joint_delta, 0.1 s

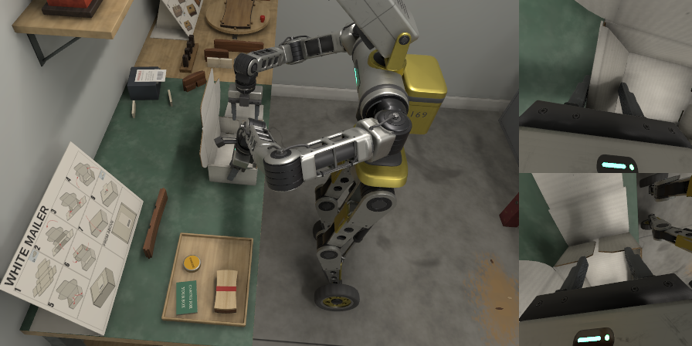R joints 53 25 -54 99 61 -106 151, 436 -94 91, -1 9 -100, -100 3 1, 67. L joints 91 32 -116 107 62 -61 84, 462 113 42, 33 -2 -94, -3 -100 2, 50. Torso joints 473. Base. Camera 352 977 1082, 1 -64 -77, -100 -6 4

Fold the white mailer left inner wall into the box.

R497501497498493508497499 L480490493484484505502499 B500500500
